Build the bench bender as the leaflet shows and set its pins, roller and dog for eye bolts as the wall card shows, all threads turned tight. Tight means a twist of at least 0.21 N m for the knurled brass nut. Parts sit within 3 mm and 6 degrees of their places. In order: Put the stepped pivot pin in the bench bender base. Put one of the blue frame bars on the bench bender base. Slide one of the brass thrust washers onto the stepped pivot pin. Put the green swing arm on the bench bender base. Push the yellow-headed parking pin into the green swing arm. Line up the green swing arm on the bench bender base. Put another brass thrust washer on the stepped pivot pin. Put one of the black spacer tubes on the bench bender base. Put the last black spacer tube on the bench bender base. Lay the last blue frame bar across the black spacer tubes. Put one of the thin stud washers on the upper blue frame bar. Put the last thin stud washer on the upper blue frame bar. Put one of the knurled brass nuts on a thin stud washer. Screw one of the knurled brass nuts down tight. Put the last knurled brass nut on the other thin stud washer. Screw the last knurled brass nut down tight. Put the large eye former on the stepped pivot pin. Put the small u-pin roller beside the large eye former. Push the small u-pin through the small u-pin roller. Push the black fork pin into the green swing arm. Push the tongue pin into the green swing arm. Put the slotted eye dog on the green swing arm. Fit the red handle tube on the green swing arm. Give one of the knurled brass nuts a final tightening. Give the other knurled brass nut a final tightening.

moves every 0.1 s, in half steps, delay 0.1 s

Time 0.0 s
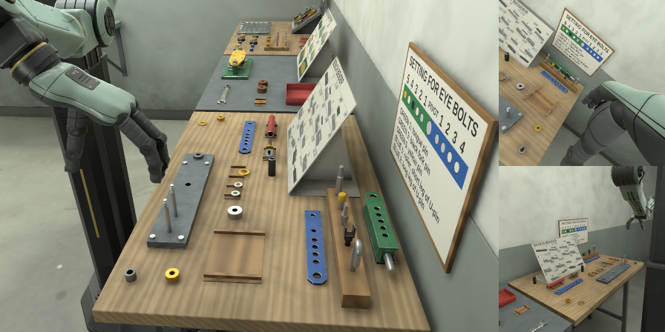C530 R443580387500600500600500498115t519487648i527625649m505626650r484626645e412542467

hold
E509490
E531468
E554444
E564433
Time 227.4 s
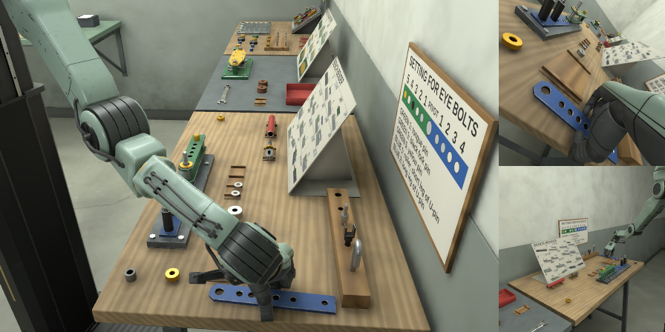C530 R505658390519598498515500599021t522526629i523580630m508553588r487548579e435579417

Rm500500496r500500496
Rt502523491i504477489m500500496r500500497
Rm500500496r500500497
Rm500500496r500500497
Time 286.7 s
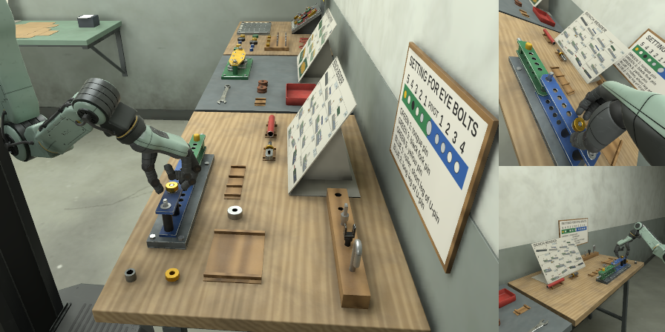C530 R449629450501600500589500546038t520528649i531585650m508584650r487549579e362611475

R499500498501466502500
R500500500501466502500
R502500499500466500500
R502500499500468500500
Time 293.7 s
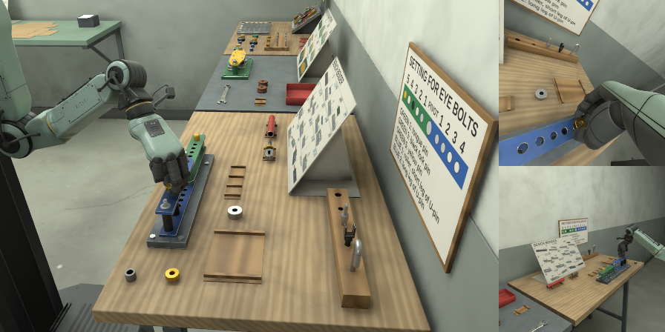C530 R450629451501600500555500417019t522537649i532573649m508577650r487552567e353611482

Rt503536484m498479491
Rt490522489i497486495
Rt490511495m499482492
Ri498486495
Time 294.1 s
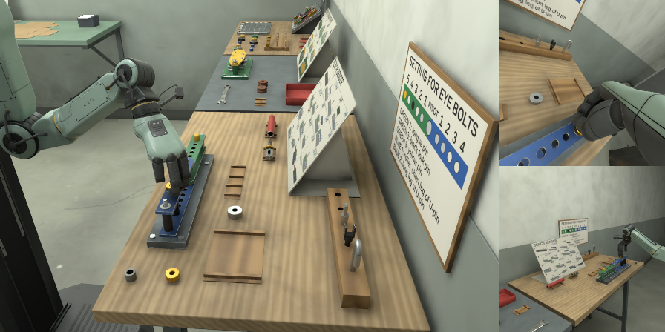C530 R451630450501600500551499414000t535562640i530569648m507572649r487552567e355611482

Rt490512494i498485495m501482492
R496498501500500500500t490513494i498483494m500481492
hold
Rt490514493i499481493m499482491
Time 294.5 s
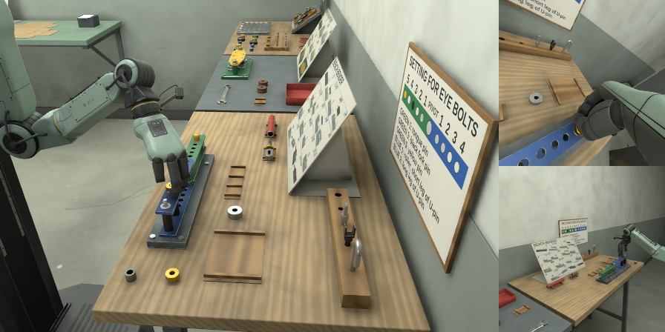C530 R451629450501600499551499414000t534562641i529570649m508570649r487552567e355611482

Rm500482491
Rt493514493i498481492
Rt492507497i497486494m498487493r500499502
Rt491486504i499500498m498500498r500497507
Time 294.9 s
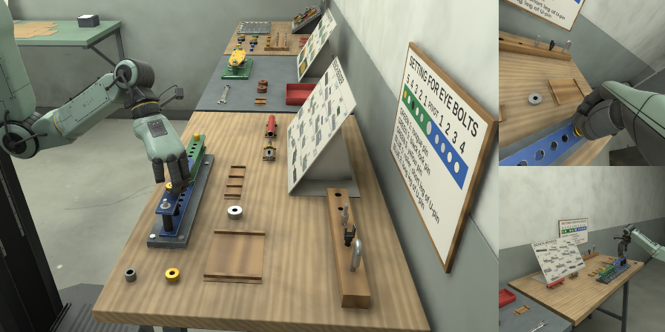C530 R451629449501600499550499414000t535562641i531570650m510570649r487552567e355611482

Rt488468507i500512500m499511500r500498509
Rt488465507i501514501m500514500r500500508
Rt487465508m500513501r500499507
Rt485472505m500506501r500499504
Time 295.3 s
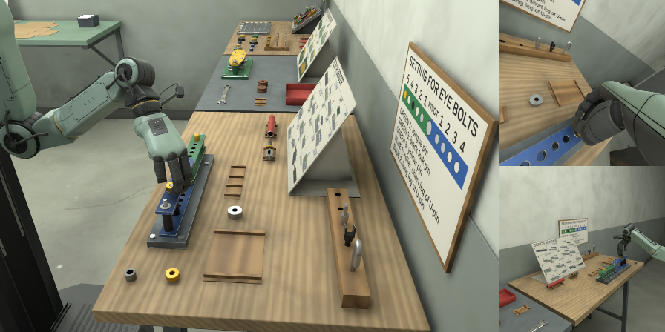C530 R451629451501600500551499414025t528538646i531582650m508581649r487550577e355611482

Rt491490501i500501500m500501500
Rt497501500m500499500
R502500499t501506500
Rt502506500i500499499
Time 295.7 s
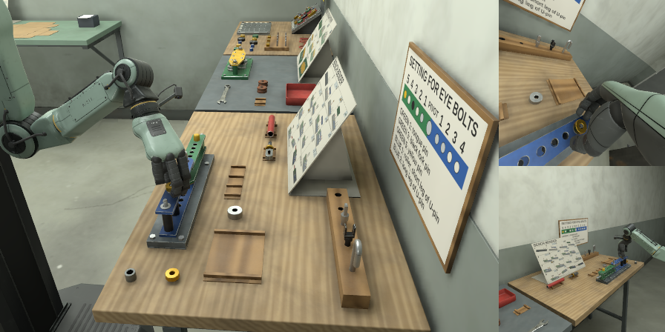C530 R451629450501600500551499414042t517523649i531585650m508584650r487548580e355611482

Rt502504500i500499500
hold
R500498500t501500500i500501500m500501500
R497480499501500502500t500499500
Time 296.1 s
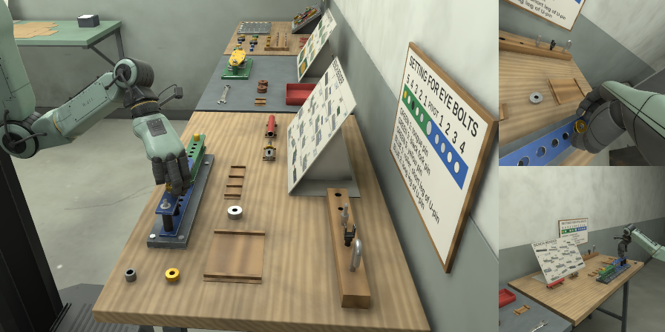C530 R451629450501600500551499414037t519528649i531584650m508584650r487548580e355611482

R492456496
R496458461
R501472418500498500500
R505488396500496500500
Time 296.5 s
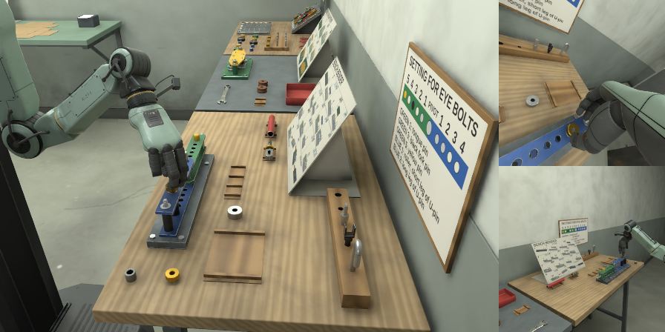C530 R450622444500600500551500414039t519527649i531585650m508585650r487548580e360611480

R508500393500494500500
R506524400
R504550408497496499500
R503566417497496499500
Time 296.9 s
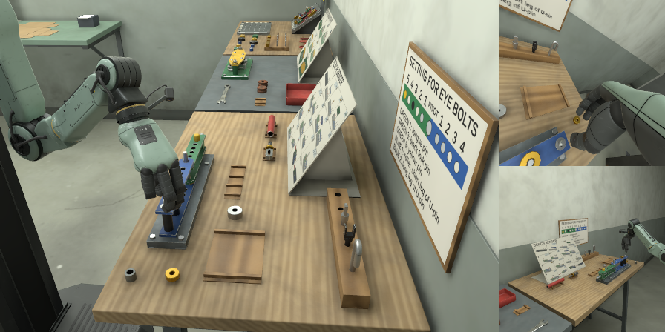C530 R451623424500600501554501416039t519527649i531585650m508585650r487548580e364611476

R505568423497496499500
R504564434
R503556449
R502542472
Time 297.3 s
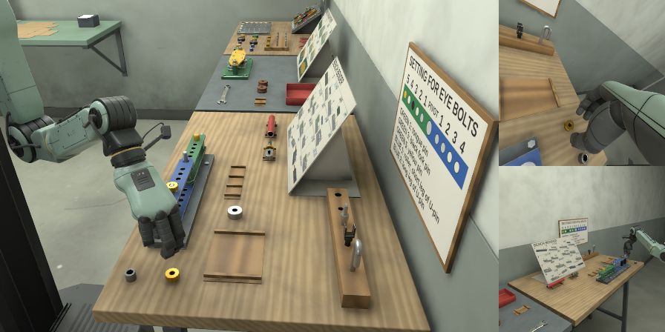C530 R452639405500600501556501417039t519527649i531585650m508585650r487548580e365610473

R501530491
R500518500500498500500
R501508502
hold
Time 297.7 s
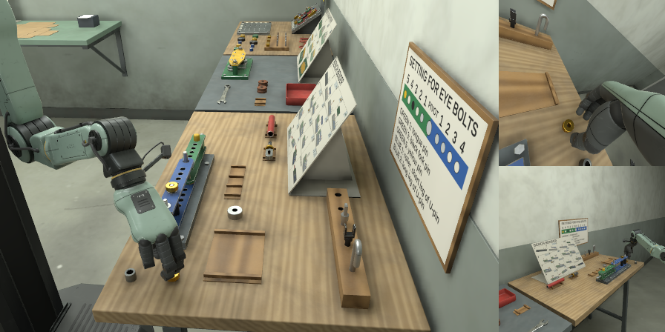C530 R452644402500600501557501418039t519527649i531585650m508585650r487548580e364610473

hold
hold
R506512505497500499500
R513526508
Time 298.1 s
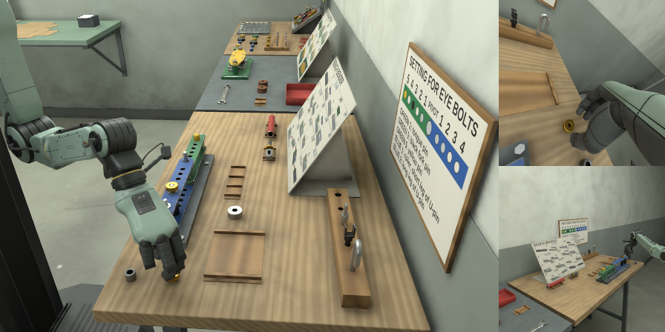C530 R452644402500600501557501418039t519527649i531585650m508585650r487548580e364610473

R513532508
R510530505
R503524503
R498516501
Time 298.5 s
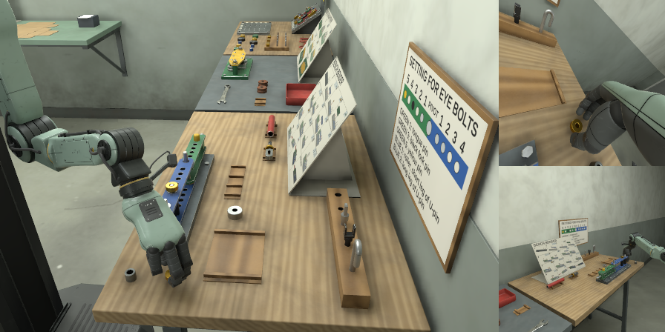C530 R454651404500600500557500418039t519527649i531585650m508585650r487548580e364611474

R500508500
R500502500
hold
Rt500502500i500499500m500499500
Rt500505500i500495500m500495500
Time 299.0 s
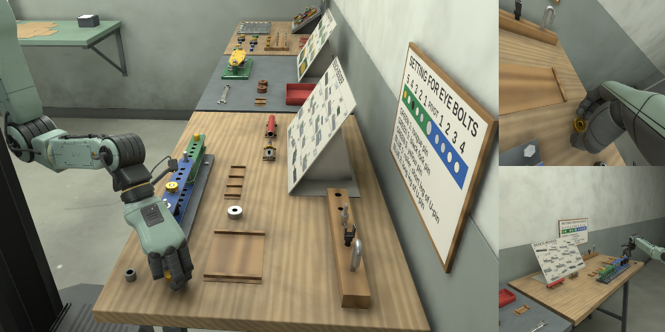C530 R454653404500600500557499418038t519527649i531585650m508585650r487548580e363611474

Rt500505500
Rt500505500i500495500m500495500
Rt500504500i500495500m500495500
Rt500504500i500495500m500495500
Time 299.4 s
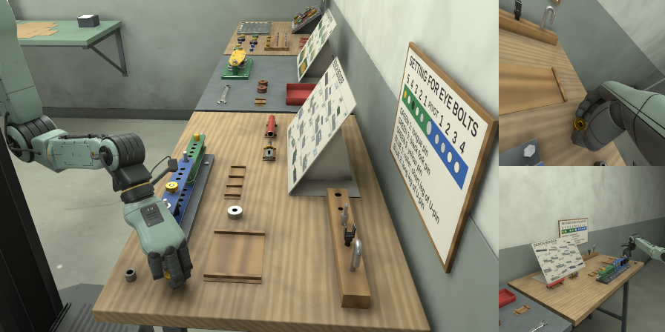C530 R454653404500600500557499418028t520533649i531579650m508580650r487548580e363611474

Rt500504500i500495500m500495500
Rt500502500i500499500m500499500
Rt500506498i499499499m500499499r500500498
Rt501510497i499497499m500497498r500500496
R500502500t501510497m500496498
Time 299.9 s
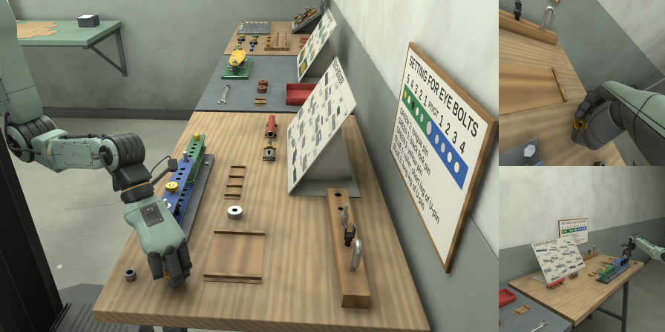C530 R454653404500600500557499418024t520534649i531577650m508577650r487548579e363611474

Rt501510498i499494499m500495498r500500496
Rr500500497
Rt500509498r500500497
Rr500501497
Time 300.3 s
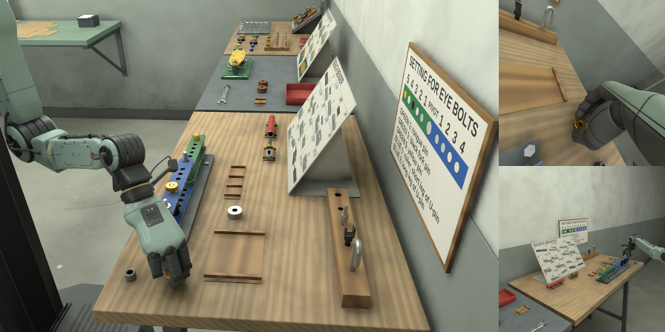C530 R454653404501600500557499418022t520535649i530576650m508577650r487549574e363611474

R500498500
R499486504500498500500r500501497
R499470511500494500500
R494454527500486500500r500501497
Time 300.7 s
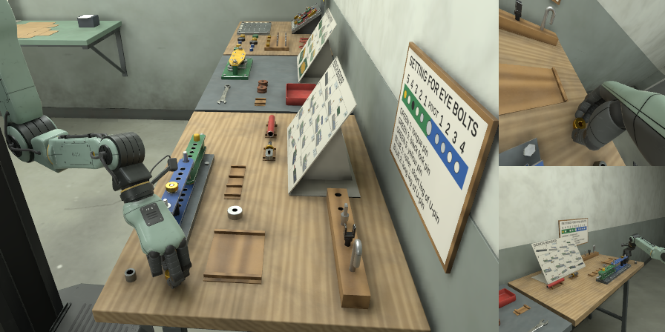C530 R454652404500600500557499418022t520535649i530576650m508577650r487550571e363611475

R489442545500478500500
R487434557500474500500
R487430565500470500500r499501499
R488428567501468502500
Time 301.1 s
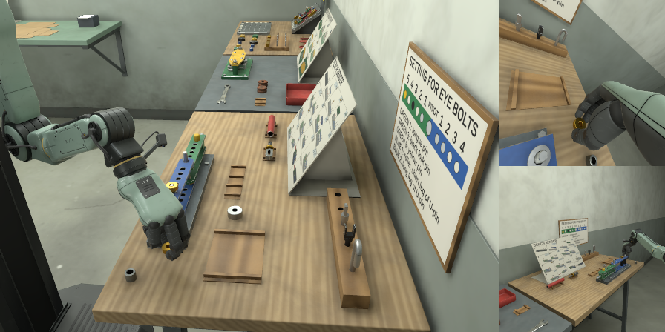C530 R452638415501600499571499429022t519535649i530576650m508577650r487551568e358611478

R487428565501468502500
R486430563502468499500
R488438561502472499500
R492470547503478501500
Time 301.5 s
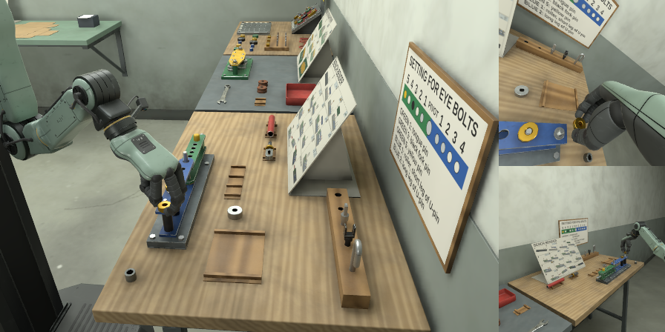C530 R449622429502600499586498448022t519535649i530576650m508577650r486551568e357611479

R496502533503484501500
R497518518501490502500
R500518506
R500512500502500499500
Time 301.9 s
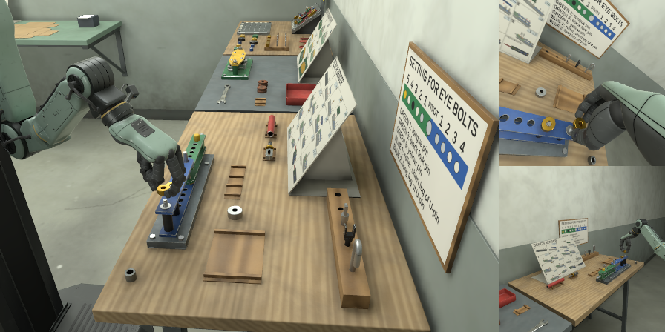C530 R448622435501600499590499457022t519535649i530576650m508577650r486551568e355611480

hold
hold
hold
hold
R498504501501500497500
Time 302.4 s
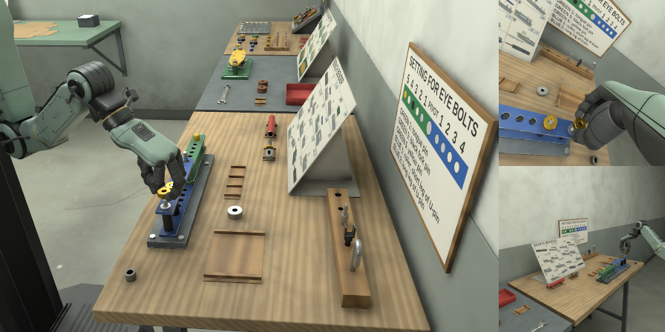C530 R448623435501600500590499457022t519535649i530576650m508577650r486551568e354611481

R498510501503500497500
R500512500
R500512500
R500510500
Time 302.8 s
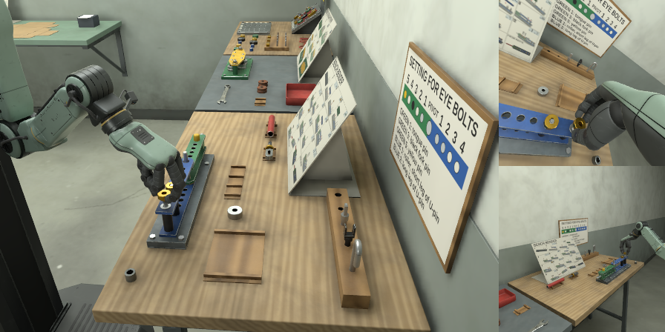C530 R448625436502600501590498457022t519535649i530576650m508577650r486551568e353611481

R500508500
R500508500
R498508501
hold
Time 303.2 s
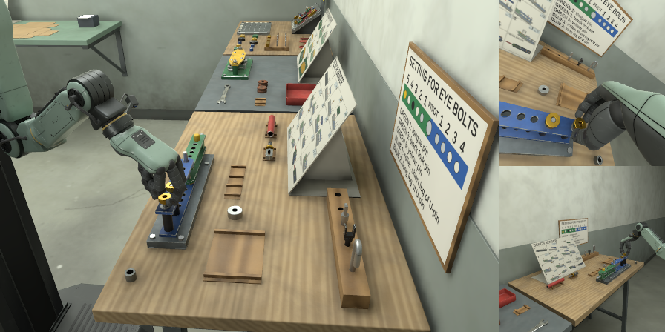C530 R448627436502600501590498457022t519535649i530576650m508577650r486551568e352611482

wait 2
R500502500t500505499i500497499m500498499
Rt501500500i500500501m500499500
Rt500499500i500501500m500501500
hold
Rt500499500i500501499m500501500
Rt500499500i500502500m500501500
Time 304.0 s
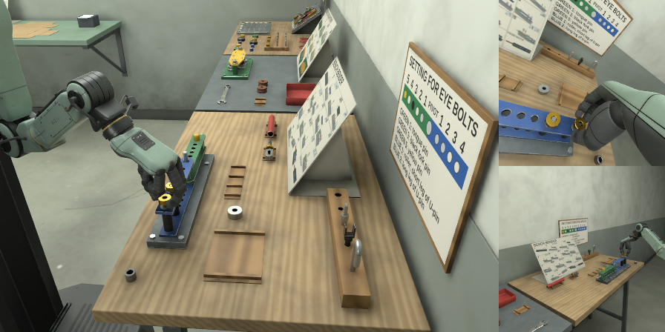C530 R448628436502600501590498457026t519534649i531578650m508579650r486551568e352611482

Rt500495500i500506500m500505500r500500501
Rt500494500i500507500m500508500r500498505
Rm500505500r501499506
Ri500502500r501499506
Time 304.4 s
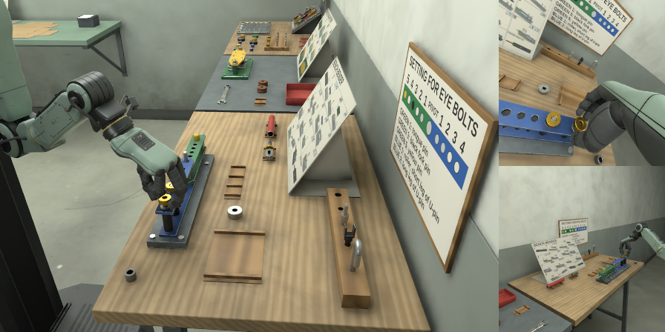C530 R448628436502600501590498457036t519529649i531584650m508585650r486550570e352611482

Rr500499506
Rr500499506
R511500501r500499504
R530500503497500503500
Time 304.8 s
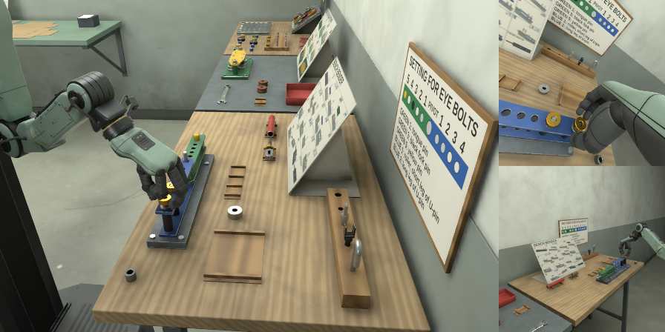C530 R449628436502600501590498457039t519527649i531585650m508585650r486549579e352611482

R540500502497500505500
R535500499r500500501
R529500493t501508499
R524500484t499511499
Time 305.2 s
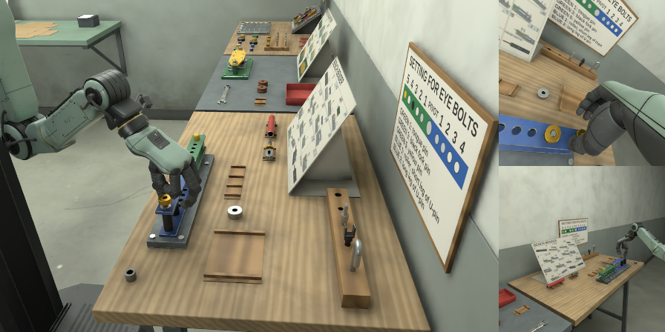C530 R455628436500600500590500457047t521519650i531585650m508585650r487549579e358611479

R517500474t496513499
R507500468t493513498
R494502466t490510498
R482502468t487505499
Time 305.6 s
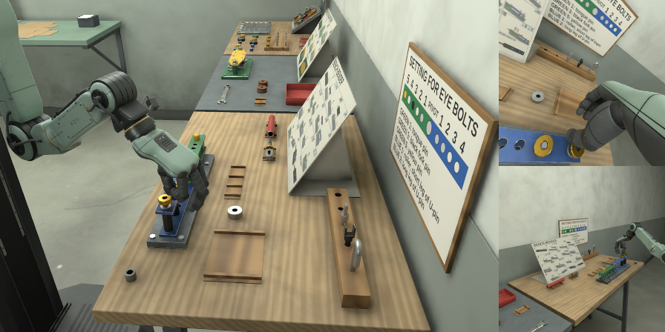C530 R458628431500600500590500456029t527537647i531585650m508585650r487549580e362611477

R472502479t487497500
R468502493t491491501
R471502507t494488502
R478502517t499489502
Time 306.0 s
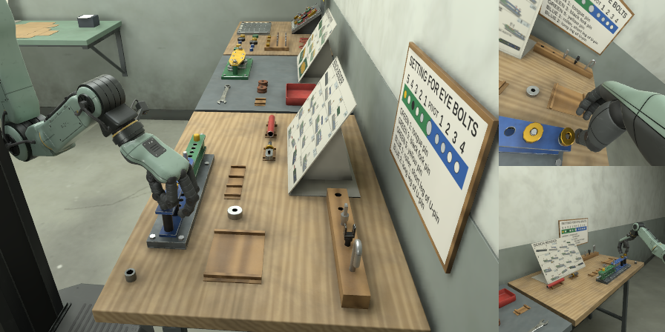C530 R453628428500600500590500457030t513536647i531585650m508585650r487549580e360611477

R486502521t502490502
R493502525t505493501
R504500526t507496501
R516500522t508500500
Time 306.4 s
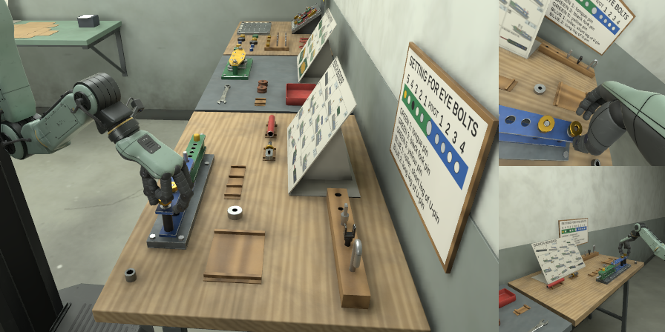C530 R451628434500600500590500457044t514522649i531585650m508585650r487549580e355611480

R521500514t507503500
R527500504t506506500
R527500493t503508499
R524500484t501510499
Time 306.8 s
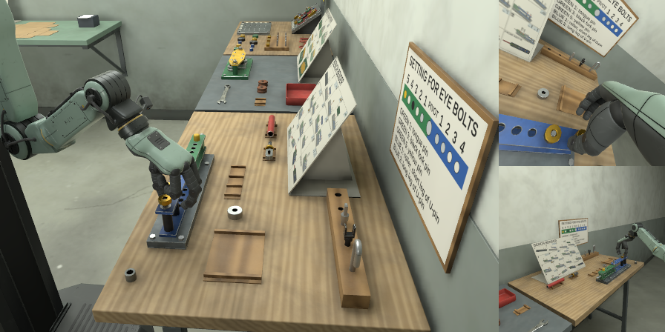C530 R455629436500600500590500457047t522519649i531585650m508585650r487549580e357611479

R516500476t498512499
R507500468t495513499
R495500466t491509499
R483500467
